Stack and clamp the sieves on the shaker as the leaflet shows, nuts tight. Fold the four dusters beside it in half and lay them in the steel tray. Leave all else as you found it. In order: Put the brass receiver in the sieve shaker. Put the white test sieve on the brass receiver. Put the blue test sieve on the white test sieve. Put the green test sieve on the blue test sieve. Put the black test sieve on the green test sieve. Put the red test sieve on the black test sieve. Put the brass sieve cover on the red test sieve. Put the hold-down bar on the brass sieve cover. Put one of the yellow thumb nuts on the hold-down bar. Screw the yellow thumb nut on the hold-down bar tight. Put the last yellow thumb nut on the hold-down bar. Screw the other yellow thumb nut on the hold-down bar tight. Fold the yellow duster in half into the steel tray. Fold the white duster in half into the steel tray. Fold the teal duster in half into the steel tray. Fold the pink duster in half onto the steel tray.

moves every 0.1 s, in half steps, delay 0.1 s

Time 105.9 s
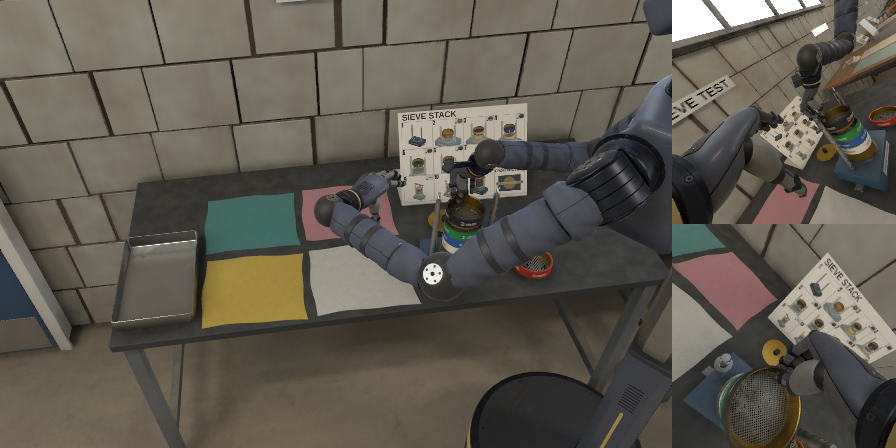C544 R576777564501599488470512595000t515541624i520553625m502552625r488548622l472549609e662738558 L524747529538582543446558439096t515512623i521394624m504394625r487393622l472396602e544717440

R499508499
R500504500
R500500500t498531484m503487493
hold
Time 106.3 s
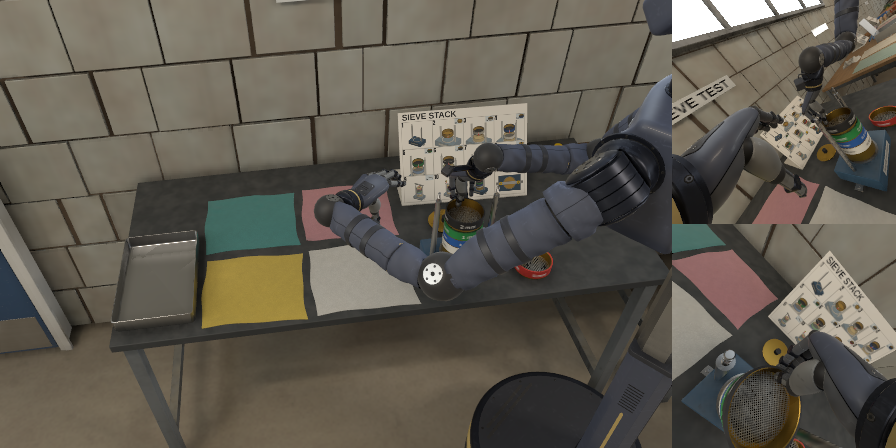C544 R575779564501599488470511595000t515541624i520553625m502552625r488548622l472549609e662738557 L524747529538582543446558439096t515512623i521394624m504394625r487393622l472396602e544717440

hold
R501502499m504486492
R501506499
R500508500
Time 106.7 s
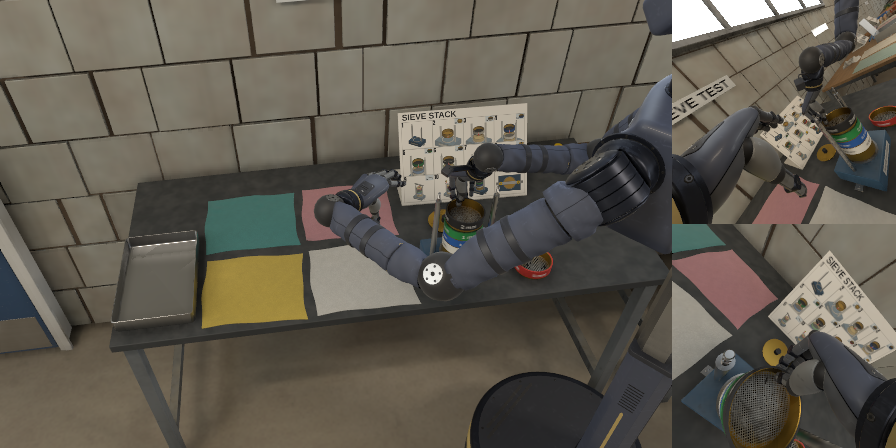C544 R576779563501599488470512595000t514540624i520553625m502552625r488548622l472549609e662738557 L524747529538582543446558439096t515512623i521394624m504394625r487393622l472396602e544717440

R500508500t499531483m502488494
R501508501
R501508501m500490495
Rm499493496
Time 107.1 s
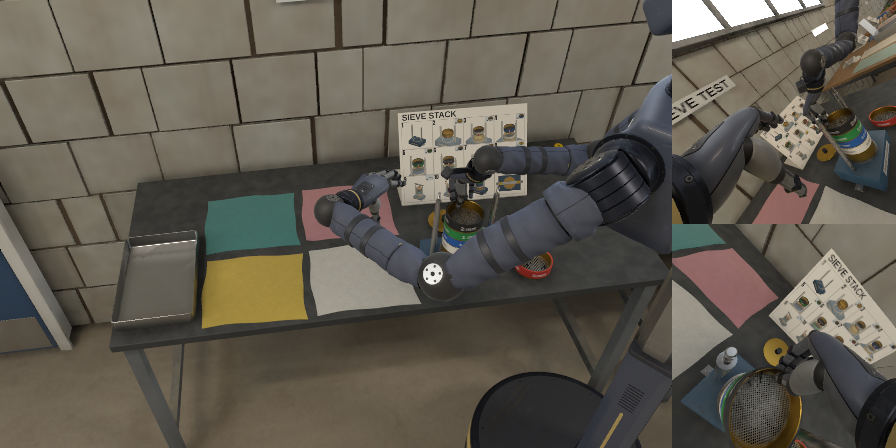C544 R575780564501599488470511595000t514540624i520552625m507552625r488548622l472549609e662738557 L524747529538582543446558439096t515512623i521394624m504394625r487393622l472396602e544717440

hold
Rm501489494
Rt500531484m500490495
R503508500t500524489i499485493m499493497
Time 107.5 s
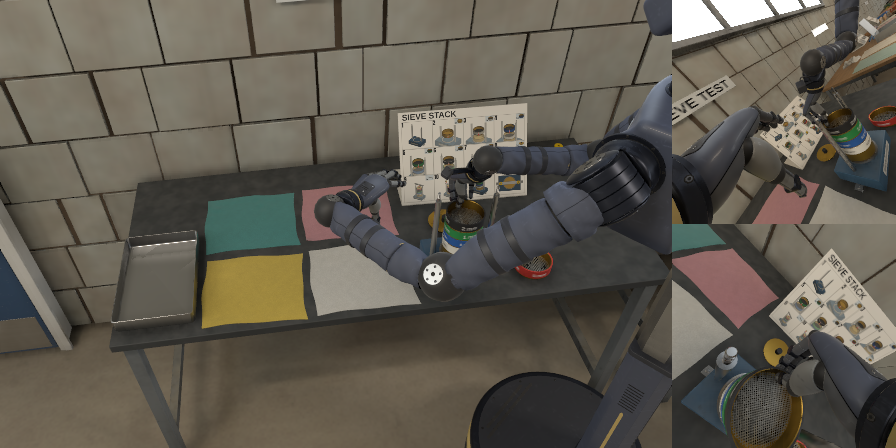C544 R575781563501599488470511595000t514540623i520552625m506552625r488548622l472549609e662738557 L524747529538582543446558439096t515512623i521394624m504394625r487393622l472396602e544717440

R503506500t499508497i500495498m499498499
R503504500t500499500i501501500m500501500r500501500l500501500
Rt501498500i502502500m501502500r500502500l500503500
Rt500497500i501503500m501504500r500504500l500504500
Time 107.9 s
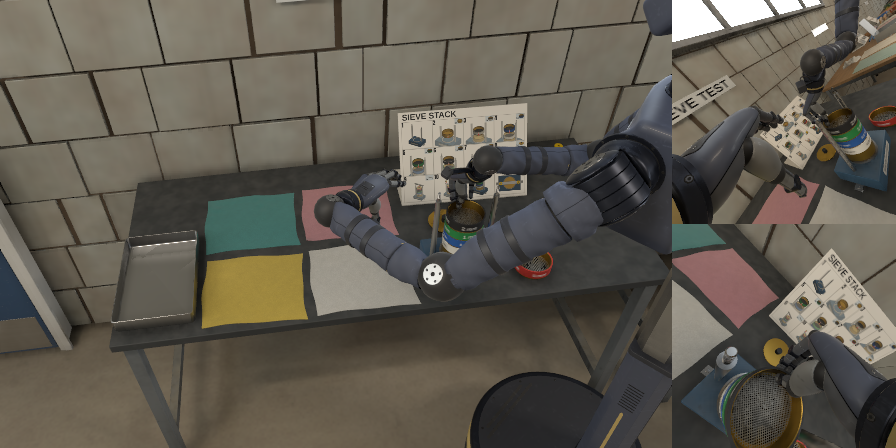C544 R575781563501599488470512595001t513538624i520554625m505554625r488549622l472550609e663738557 L524747529538582543446558439096t515512623i521394624m504394625r487393622l472396602e544717440

Rt500497500i500504500m501504500r500505500l500505500
R500500500t501488500i501512500m500512500r500515500l499517500
Rt501490500m499511500r500513500l499515500
Rr500509499l500512500
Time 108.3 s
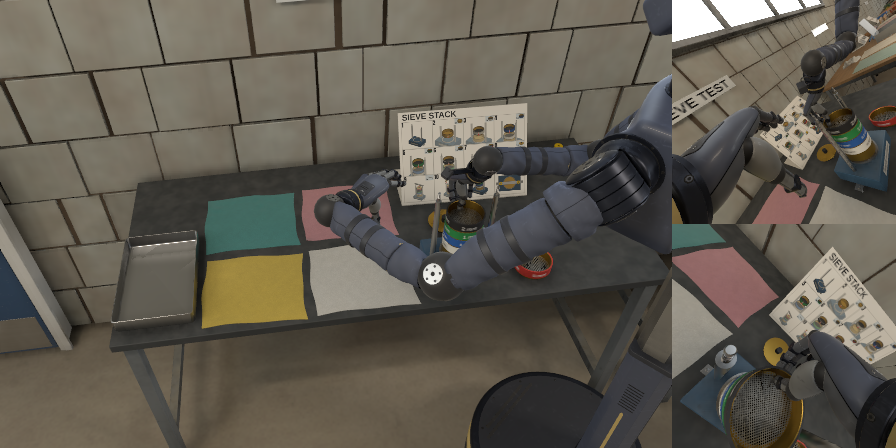C544 R576781563502599488470512595020t514529624i521564625m505564625r488561622l471565610e663738557 L524747529538582543446558439096t515512623i521394624m504394625r487393622l472396602e544717440

Rr500507500l501505500
hold
Rt501499501
hold
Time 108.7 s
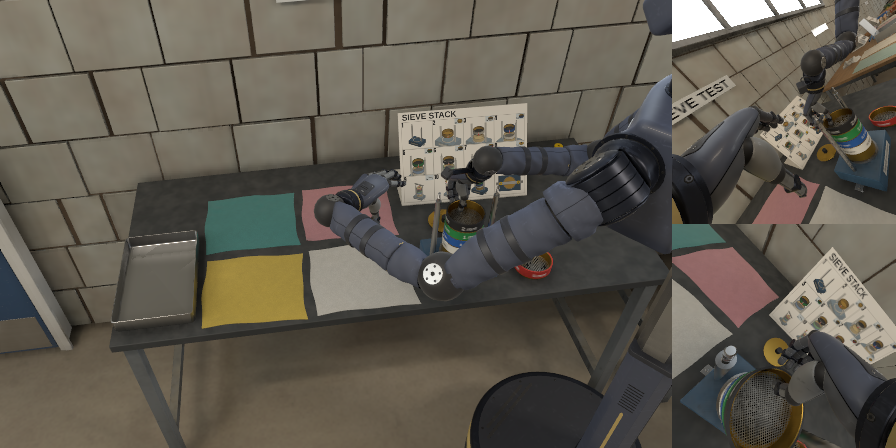C544 R576781564501599488470512595026t515526624i521567625m504567625r487568622l472569610e663738557 L524747529538582543446558439096t515512623i521394624m504394625r487393622l472396602e544717440

hold
R500482500
R500464500
R500448503
R500440508
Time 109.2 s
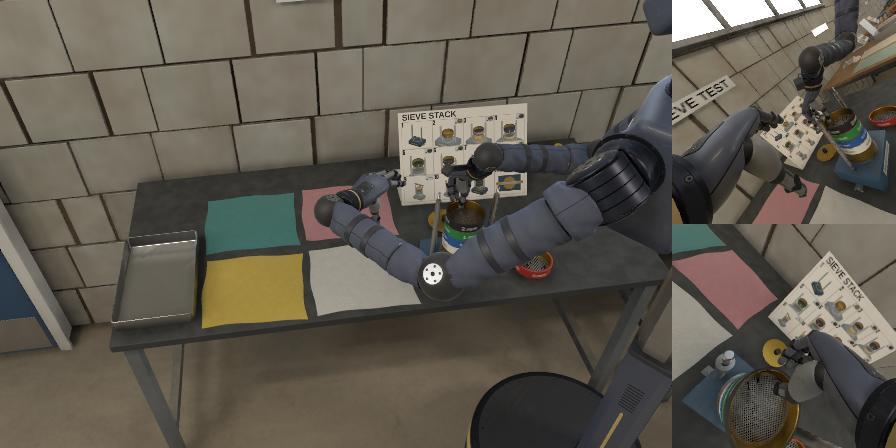C544 R575776564501599488470512595026t515526625i521567625m504567625r487568622l472569610e662737558 L524747529538582543446558439096t515512623i521394624m504394625r487393622l472396602e544717440

R497444535506500500500e487482530
R492456566511500501500
R493476585511500501500
R504496588510500502500
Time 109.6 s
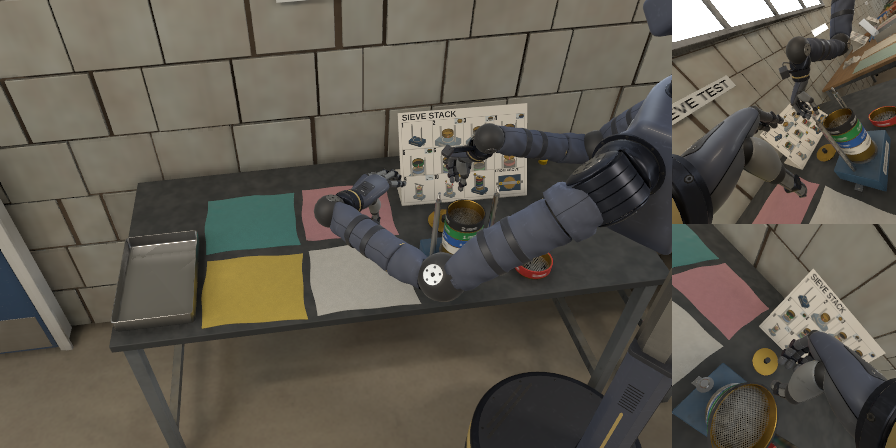C544 R574765574501600494470506595026t515526625i521567625m504567625r488568622l472569610e660733565 L524747529538582543446558439096t515512623i521394624m504394625r487393622l472396602e544717440

R536504576510498502500
R566508556507496502500
R586510536504496502500e592502528
R594510521503496500500e598498522
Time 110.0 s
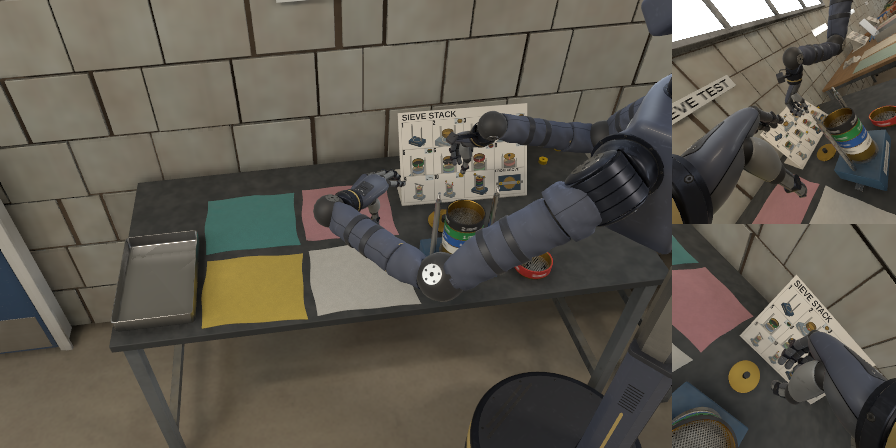C544 R584766589500600499468500595026t515526625i521567625m504567625r488568622l472569610e674733572 L524747529538582543446558439096t515512623i521394624m504394625r487393622l472396602e544717440

R596512514500496500500e603496515
R594514509500496500500e603490510
R592522501500494500500e602486505
R588530488499494499500
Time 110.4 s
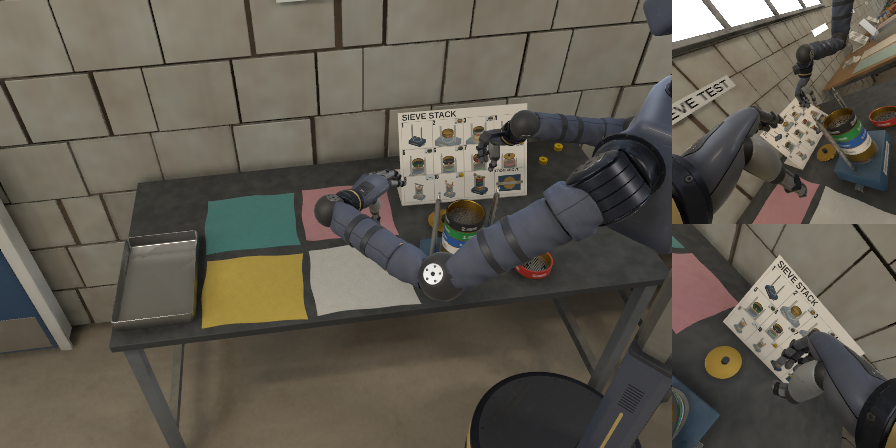C544 R605769592499600500465499594026t515526625i521567625m504567625r488568622l472569610e697731574 L524747529538582543446558439096t515512623i521394624m504394625r487393622l472396602e544717440

R579540472499496499500
R569550457500496500500
R555556445500494500500
R544560439500494500500
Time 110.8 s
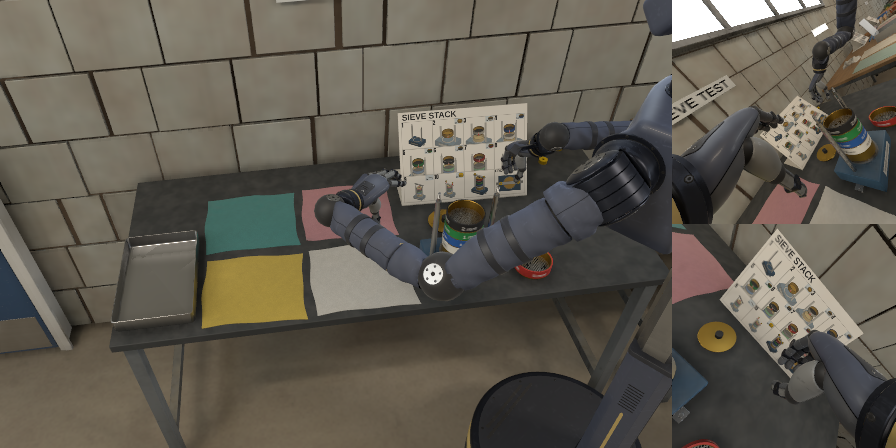C544 R622779585500600500461500592026t515526625i521567625m504567625r488568622l472569610e714729570 L524747529538582543446558439096t515512623i521394624m504394625r487393622l472396602e544717440

R536562435500494500500e531506469
R532564434e522508467
R521566433500498500500
R508570434500498500500
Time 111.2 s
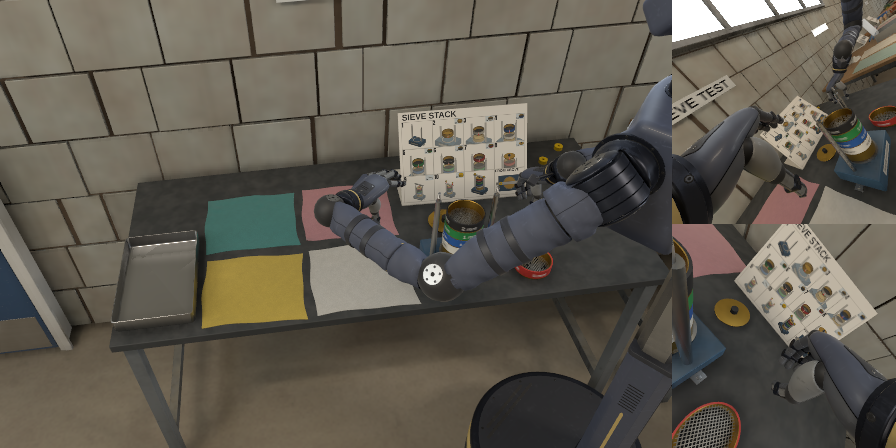C544 R629792571500600500458500591026t515526625i521567625m504567625r487568622l472569610e719732562 L524747529538582543446558439096t515512623i521394624m504394625r487393622l472396602e544717440

R495574440
R481576449
R483574467e470526470
R491566484
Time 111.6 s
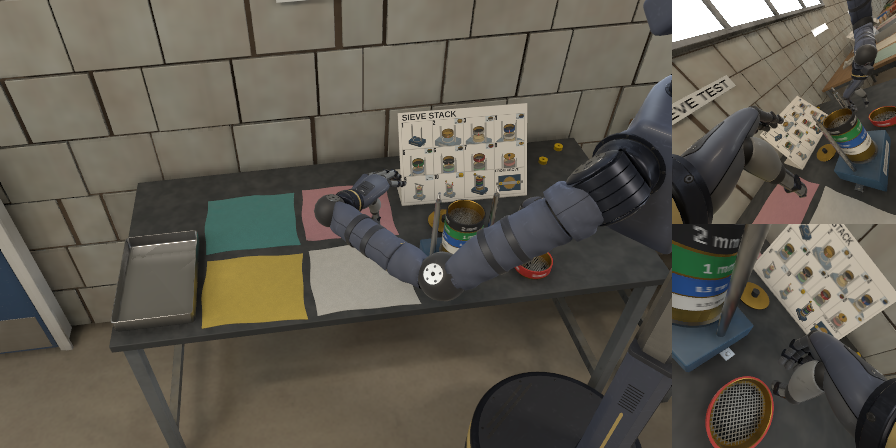C544 R627809558500600500457500590026t515526625i521567625m504567625r488568622l472569610e714738552 L524747529538582543446558439096t515512623i521394624m504394625r487393622l472396602e544717440

R499554496
R501546499
R500534500
R500520500
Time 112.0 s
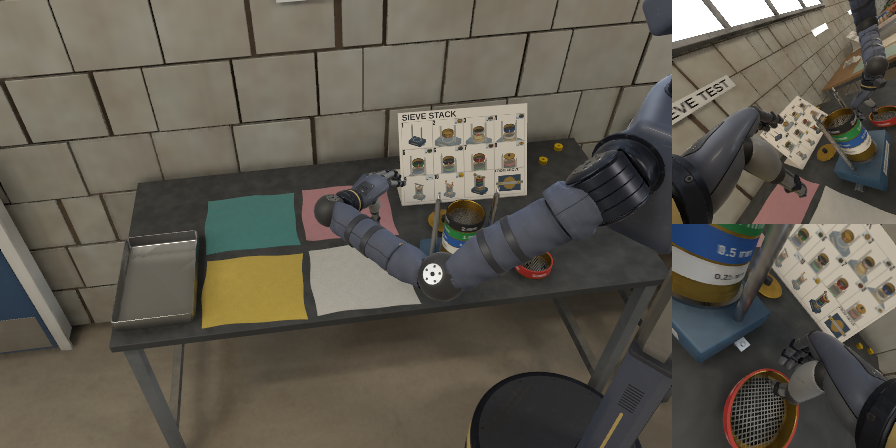C544 R627821557500600500457500590026t515526625i521567625m504567625r488568622l472569610e711741549 L524747529538582543446557439096t515512623i521394624m504394625r487393622l472396602e544717440

R500510500
hold
hold
hold
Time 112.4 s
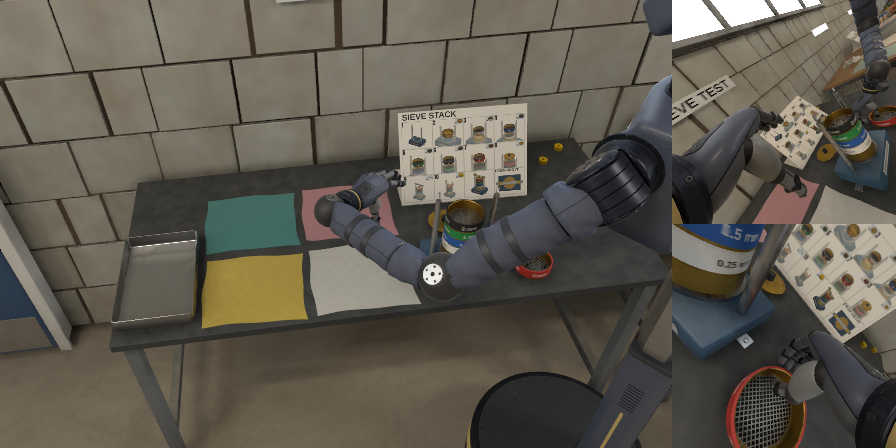C544 R627823557500600500457500590026t515526625i521567625m504567625r488568622l472569610e710741549 L524747529538582543446558439096t515512623i521394624m504394625r487393622l472396602e544717440

Rt500506500i500497501m500495500r500495500l500494500
hold
Rt500506500i500496500r500495500l500494500
Rt500506500i500494500m499495500r500495500l500494500
Rt500505500i500494500m499495500r500495500l500494500
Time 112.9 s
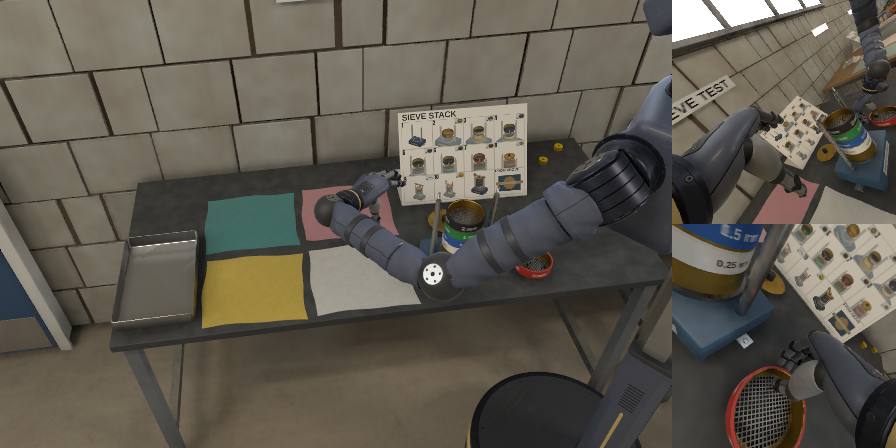C544 R627823557500600500457500590016t515532625i521563626m504563625r488563622l472563610e710741549 L524747529538582543446558439096t515512623i521394624m504394625r487393622l472396602e544717440

Rt500505500i500495500m500495500r500495500l500494500
Rt500505500i500494500m500495500r500494500l500493500
Rt500505500i500494500m500495500r500494500
Rt500506500i500494500m500495500r500494500
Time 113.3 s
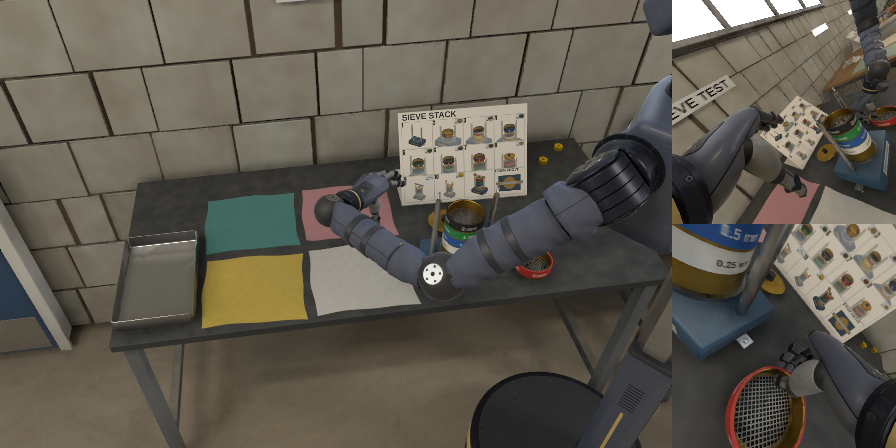C544 R627823557500600500457500590004t515538625i521557626m504556625r487556622l472555610e710741549 L524747529538582543446558439096t515512623i521394624m504394625r487393622l472396602e544717440

Rt500502500m500497500r500495500l501498499
Rt501512496i500494498m500498499r500496500l501498499
Rt503525489i499488494m501495497
Rt505536480i499482490m501492495l500499500
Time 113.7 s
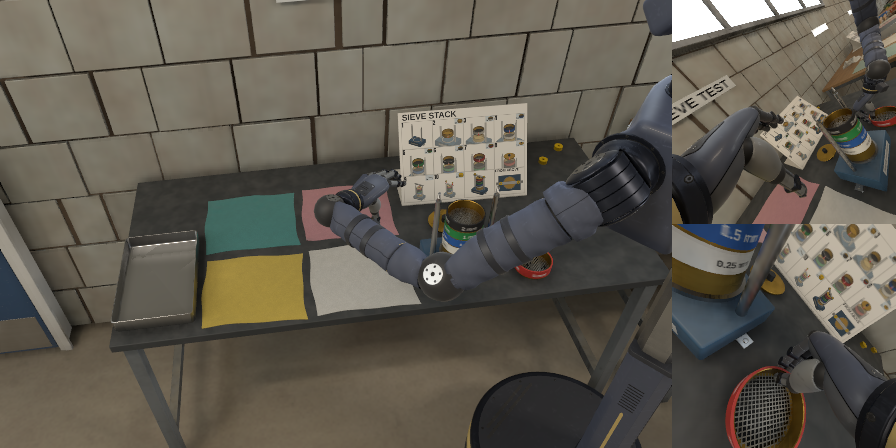C544 R627823557500600500457500590000t515540625i521553626m504553625r487550622l473552609e710741549 L524747529538582543446558439096t515512623i521394624m504394625r487393622l472396602e544717440

Ri498481490m501491495
Rt504534481i499478489m500489494r501494497l500498500
R500494500t505532482
R500484500t503532482
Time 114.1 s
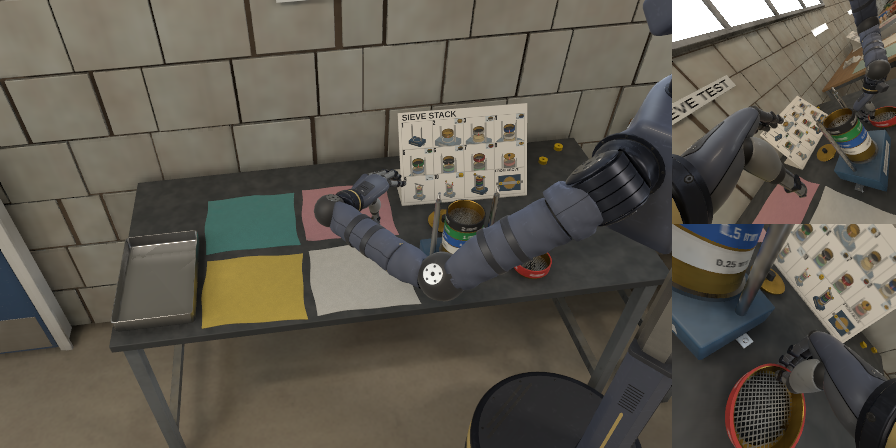C544 R627823557500600500457500590000t516543624i522554626m503554625r488548621l473550609e711741549 L524747529538582543446558439096t515512623i521394624m504394625r487393622l472396602e544717440

R500474500m502490495r501497499
R500464500
R500450500r500500501e512490519
R500438503
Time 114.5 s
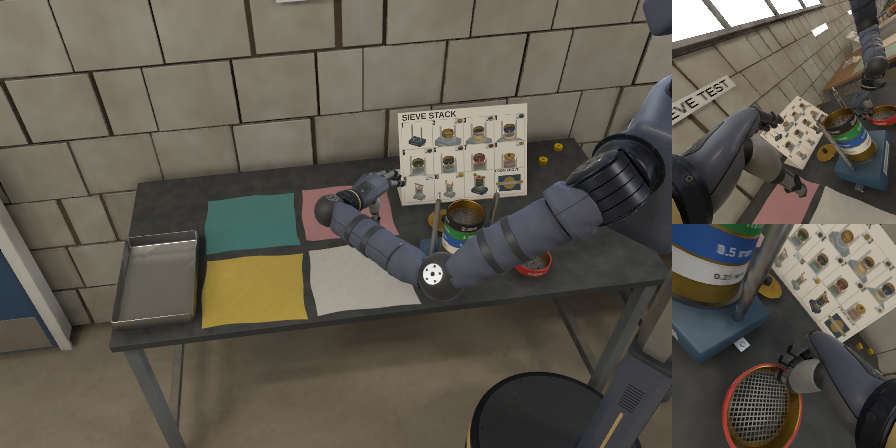C544 R627816557499600500457500590000t517543624i522554626m504553624r488546621l473550609e713739551 L524747529538582543446558439096t515512623i521394624m504394625r487393622l472396602e544717440

R503432516
R505430533
R506434548499502499500
R508442563
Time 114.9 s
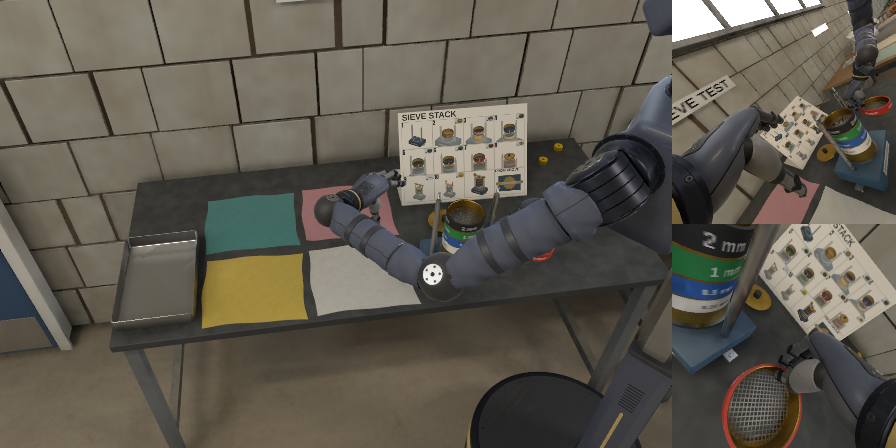C544 R627801562499600500457500591000t517543624i522554626m504553625r488546622l473549609e717735557 L524747529538582543446558439096t515512623i521394624m504394625r487393622l472396602e544717440

R506450570500502500500e512468549
R502450571500504500500
R492448569
R481446566499504499500
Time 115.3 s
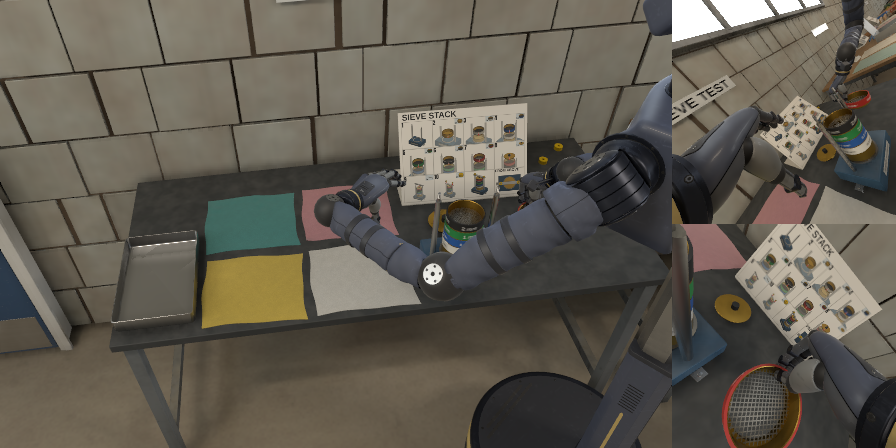C544 R628790577500600500460500591000t517543624i522554626m504553625r488547622l473549609e718729567 L524747529538582543446557439096t515512623i521394624m504394625r487393622l472396602e544717440

R470444559500504500500
R460444552500504500500
R451446547500504500500
R443448541500504500500e441502527
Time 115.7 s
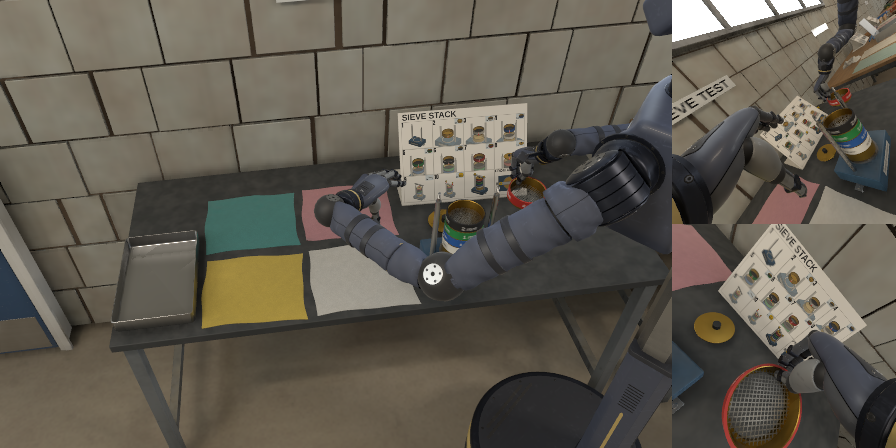C544 R621778590500600500462500593000t517543624i522554626m504553625r488547622l473549609e710728573 L524747529538582543446557439096t515512623i521394624m504394625r487393622l472396602e544717440

R436452531500504500500e429504523
R428458522497504500500
R423464513494504500500
R419470503494504500500
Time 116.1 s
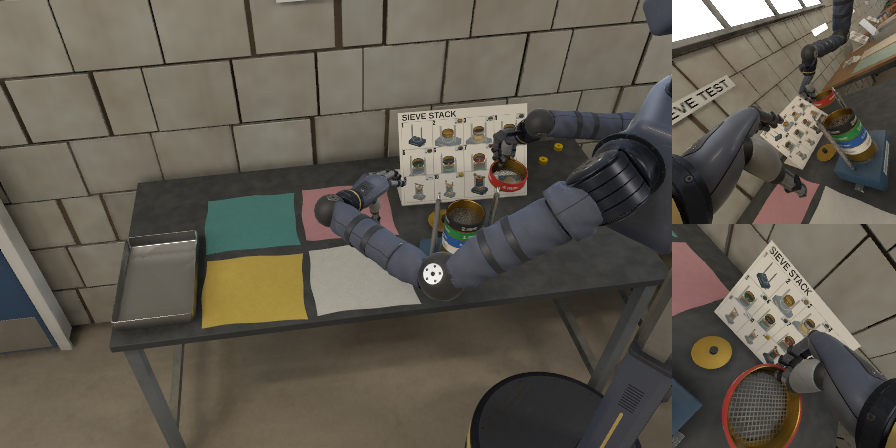C544 R608769596500600499465501594000t517543624i522554626m504553625r488547622l473549609e698729576 L524747529538582543446557439096t515512623i521394624m504394625r487393622l472396602e544717440

R417478494493504498500
R417482488492504500500
R417484483492504500500t501532482i497477489r500499499
R419486479492504500500
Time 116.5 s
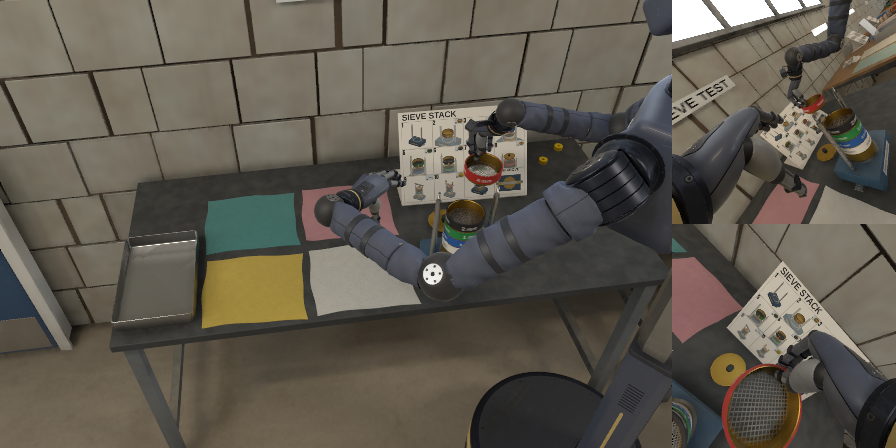C544 R588763595501600492468507595000t517543624i522554626m504553625r488547622l473549609e672730575 L524747529538582543446557439096t515512623i521394624m504394625r487393622l472396602e544717440

R430486466492504500500e426490486
R448490445e444496480
R471494426499500501500e466508471
R495498416499500501500e486516470
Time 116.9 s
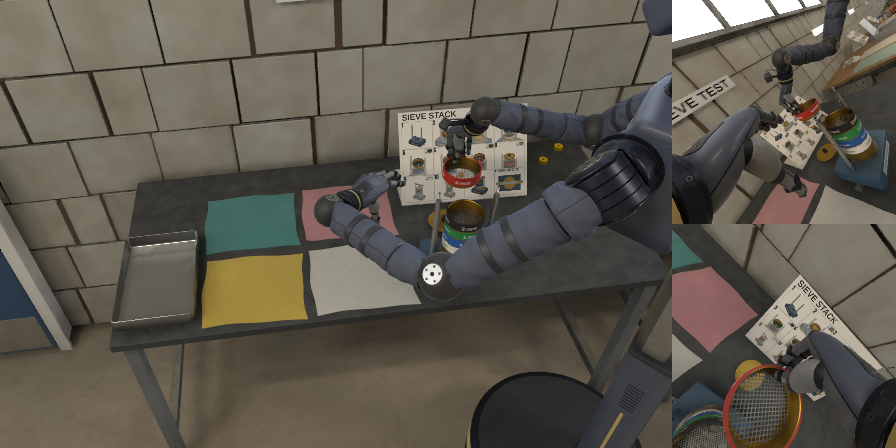C544 R574761585501599488470512595000t517543624i522554626m504553625r488547621l473549609e659730570 L524747529538582543446557438096t515512623i521394624m504394625r487393622l472396602e544717440

R509500420
R514502429
R511508444r501498499
R505514461
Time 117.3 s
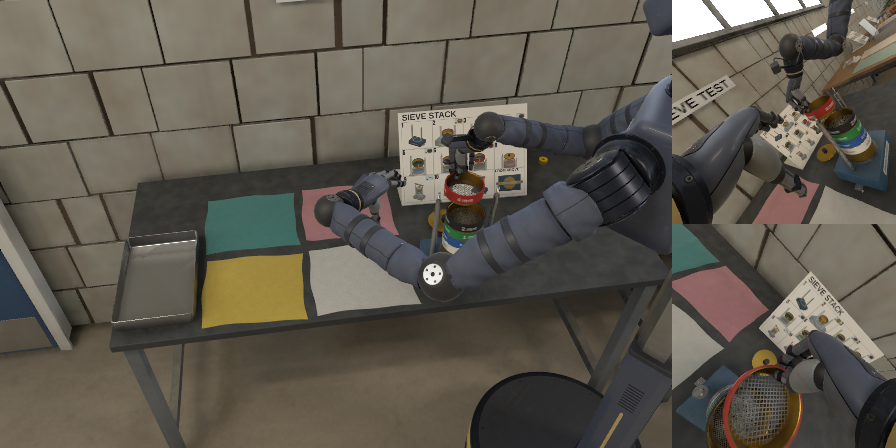C544 R575762568500599488470512595000t517542624i522553626m504553625r488547621l473549609e659734563 L524747529538582543446558439096t515512623i521394624m504394625r487393622l472396602e544717440

R503518476
R502518490
R501514499
hold
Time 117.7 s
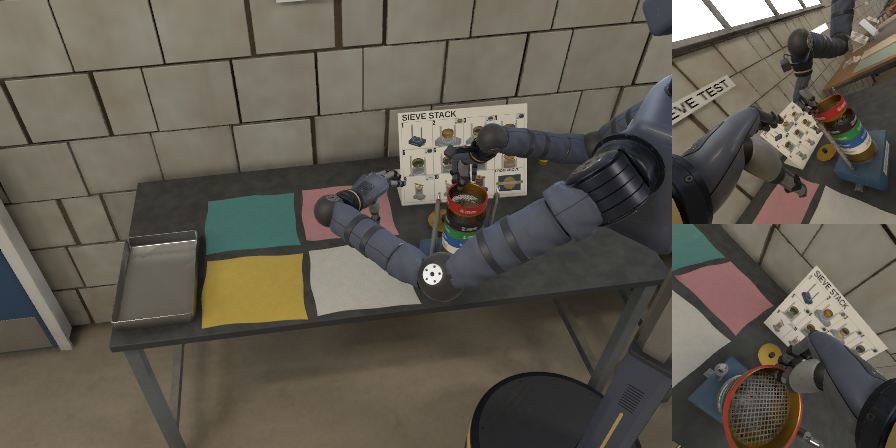C544 R576766563501599488470512595000t517542624i522554626m504553625r488547621l473549609e660735561 L524747529538582543446558439096t515512623i521394624m504394625r487393622l472396602e544717440

hold
hold
R500504500
R501508499
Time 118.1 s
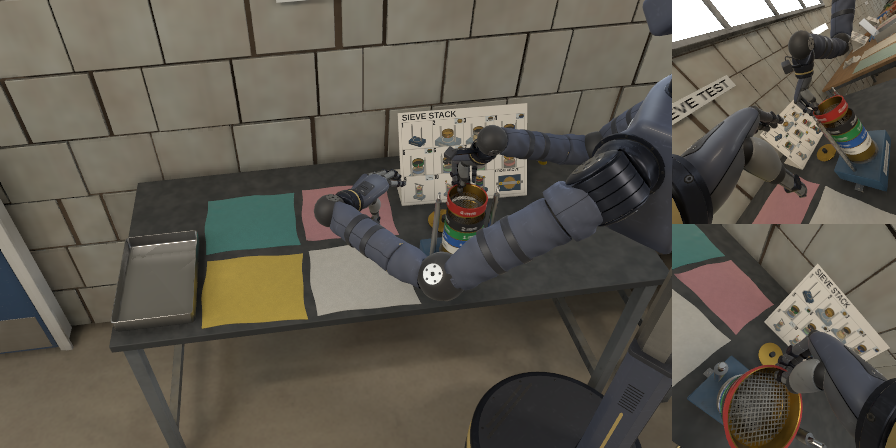C544 R576766564500599487470512595000t517542624i522554626m504553625r488547621l473549609e660735561 L524747529538582543446558439096t515512623i521394624m504394625r487393622l472396602e544717440

R501512499499500499500
R501510499
R501510499
R501510499
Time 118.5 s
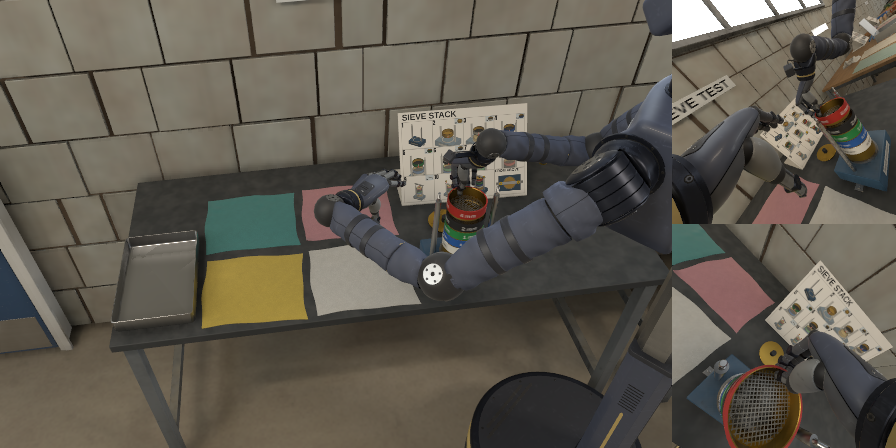C544 R576769563501599487470513595000t517542624i522554626m504553625r488547621l473549609e661736561 L524747529538582543446558439096t515512623i521394624m504394625r487393622l472396602e544717440

R500512500
R500510500
R501506499
Ri497477488
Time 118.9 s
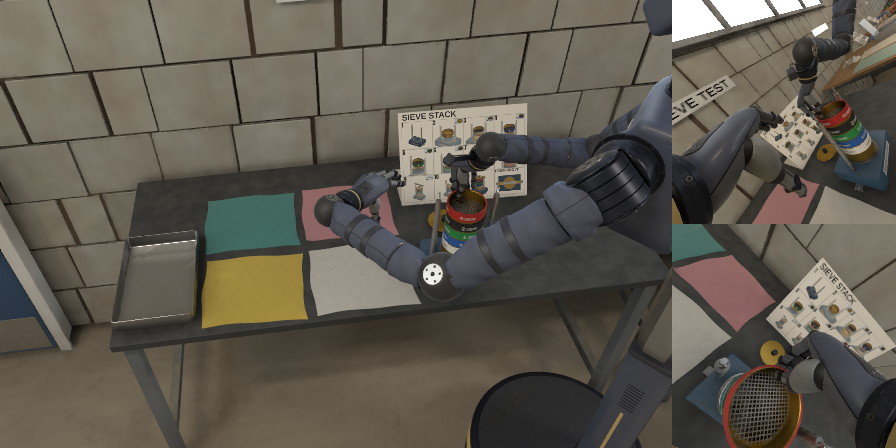C544 R576771563501599487470513595000t517542624i522553626m504553625r488547621l473549609e661736560 L524747529538582543446558439096t515512623i521394624m504394625r487393622l472396602e544717440

hold
hold
R500502500
R500504500
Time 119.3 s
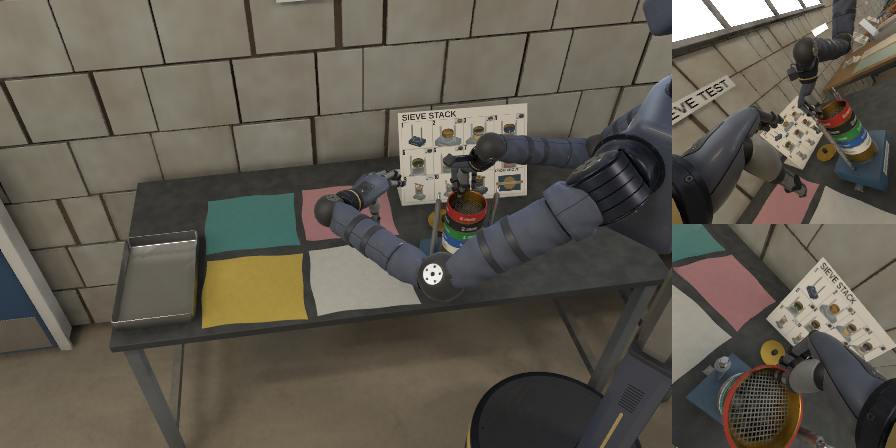C544 R576772563501599487470513595000t516542624i521554626m504552625r488546621l473549609e661736560 L524747529538582543446558439096t515512623i521394624m504394625r487393622l472396602e544717440

R500506500
R500506500
R500506500
R500506500
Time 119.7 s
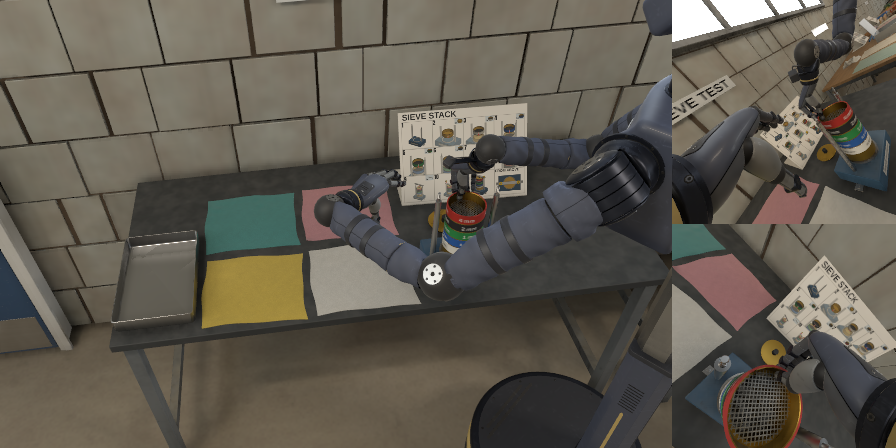C544 R576773563501599487470513595000t516542624i521554625m504552624r488546621l473549609e662737560 L524747529538582543446558439096t515512623i521394624m504394625r487393622l472396602e544717440

hold
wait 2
Rt500518493i499488495m500496498r500499500
R501502499t500501500i500500501m500500501r500501500
Rt500499500i500502500m500502500r500502500l500502500
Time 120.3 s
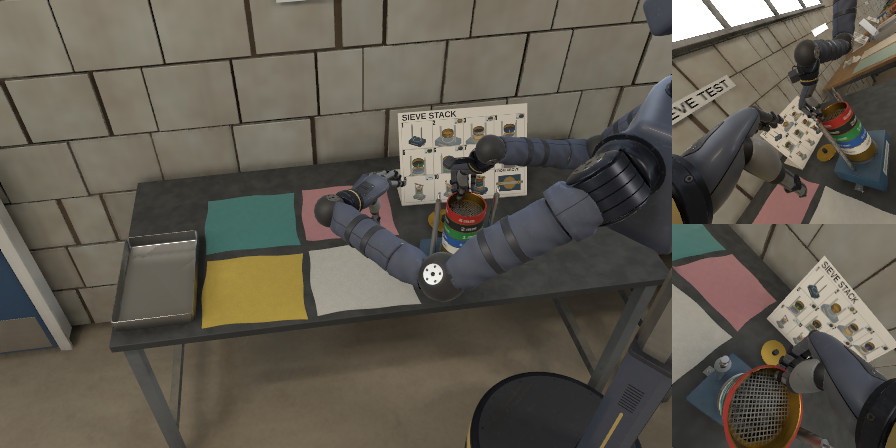C544 R576773563501599487470512595000t516541624i520554626m504553625r488546621l473549609e662737560 L524747529538582543446558439096t515512623i521394624m504394625r487393622l472396602e544717440

R501502499t500498500i500503500m500503500r500503500l500503500
Rt500497499i500506500m500504499r500504500l500505500
Rt500491499i500509500m500508500r500513501l499511500
Rt500483499i500514499m500516500r500518501l499518501
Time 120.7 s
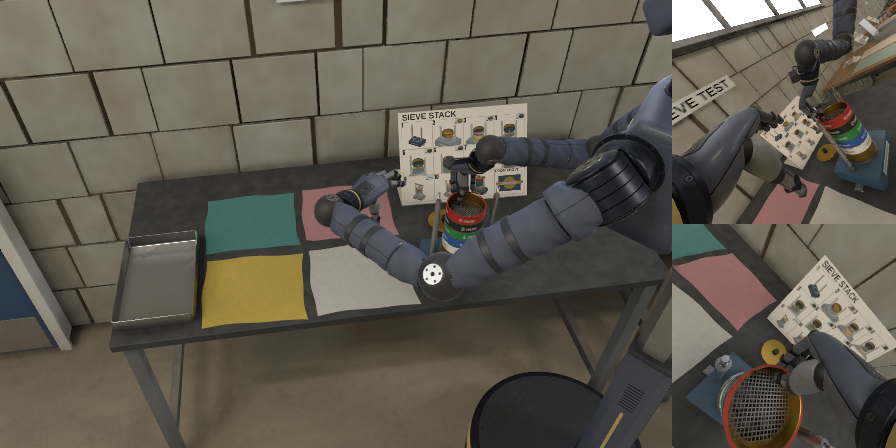C544 R576773563501599487470513595006t516537624i520560626m504557624r488552621l473555609e662737560 L524747529538582543446558439096t515512623i521394624m504394625r487393622l472396602e544717440

Rt499485500r500520501l499514501
R500486500i501507500r500512500l500510500
R500470503m500503501r499507500l501507500
R498454507e488486516
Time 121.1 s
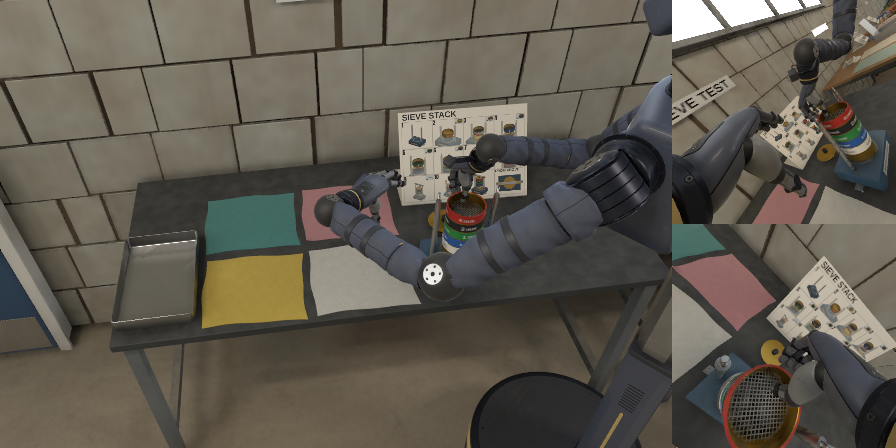C544 R576770563501599487470513595033t515523624i521571626m504571625r488571622l472571609e661736560 L524747529538582543446558439096t515512623i521394624m504394625r487393622l472396602e544717440

R499446514501500499500
R499458520503488500500
R500480524504476502500
R500492527504470502500
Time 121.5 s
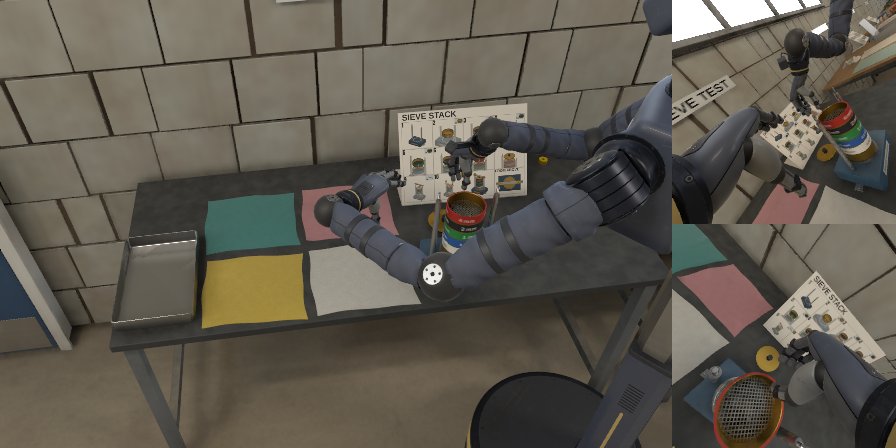C544 R576762567502599489464511593034t515522624i521571626m504571626r487572622l473574610e660734564 L524747529538582543446558439096t515512623i521394624m504394625r487393622l472396602e544717440

R500496527505468503500
R498500528505466503500
R498502531505466503500
R498504534505468503500
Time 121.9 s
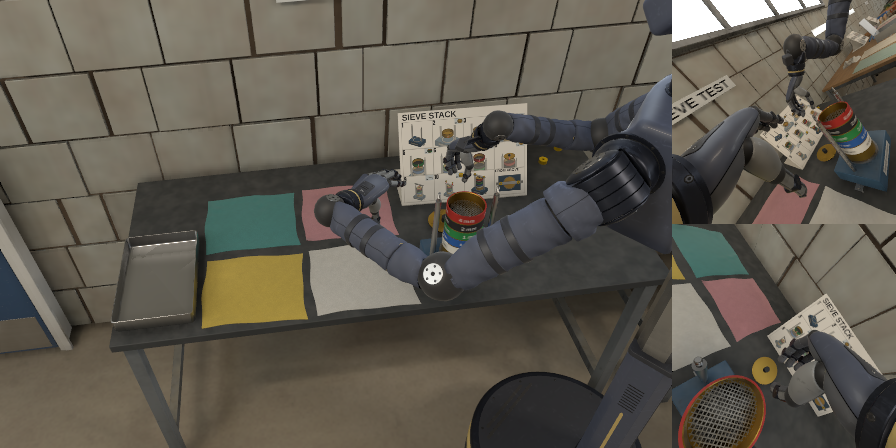C544 R575761574502600494440506579034t515522624i521571626m504571626r487572622l473574610e667730572 L524747529538582543446558439096t515512623i521394624m504394625r487393622l472396602e544717440

R500506535504468504500
R500510533504468504500
R500512530505466503500
R501518528505466503500e528482528
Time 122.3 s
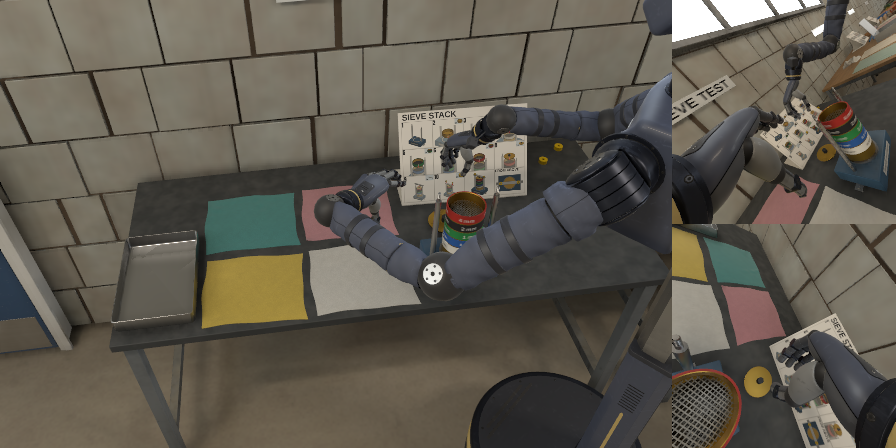C544 R575764581501600498421502562034t515522624i521571626m504571626r487572622l473574610e673727578 L524747529538582543446558439096t515512623i521394624m504394625r487393622l472396602e544717440

R501524528503468503500e526482525
R500530527501466501500e522484521
R499534525501466501500e516484518
R500540524500468500500
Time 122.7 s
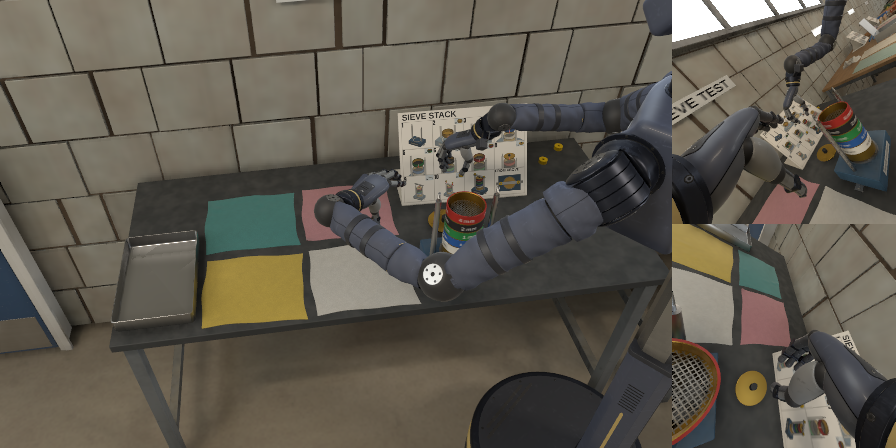C544 R575770587500600500408500539034t515522624i521571626m504571626r487572622l473574610e678723583 L524747529538582543446558439096t515512623i521394624m504394625r487393622l472396602e544717440

R502544520499468501500
R502548520499466501500
R502554517500466500500
R502556514500466500500
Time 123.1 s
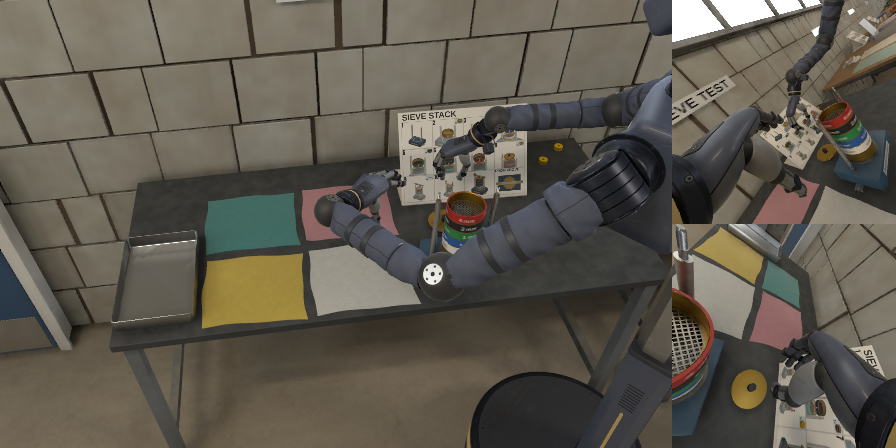C544 R575781592501600500401501514034t515522624i521571626m504571626r487572622l473574610e678721586 L524747529538582543446557439096t515512623i521394624m504394625r487393622l472396602e544717440

R501558513500468500500
R501568513501476501500
R501582510501486501500
R503590506
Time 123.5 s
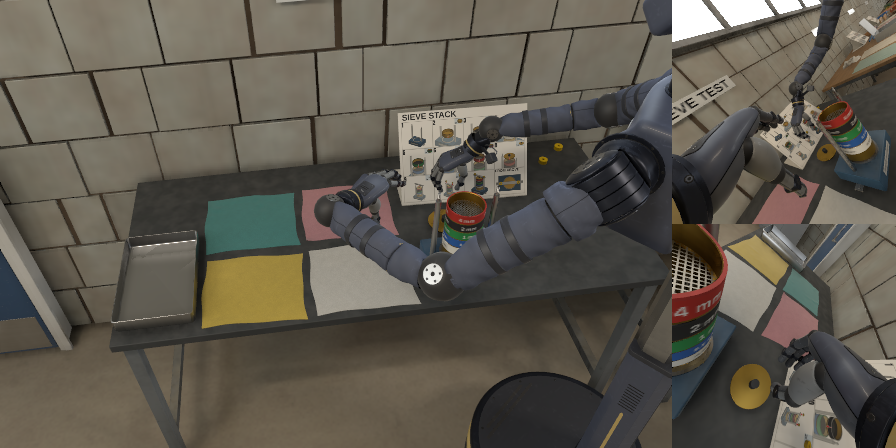C544 R575796595500600500400500496034t515522624i521571626m504571626r487572622l473574610e672722584 L524747529538582543446557439096t515512623i521394624m504394625r487393622l472396602e544717440

R501592501
R500584500
R500570500
R500558500
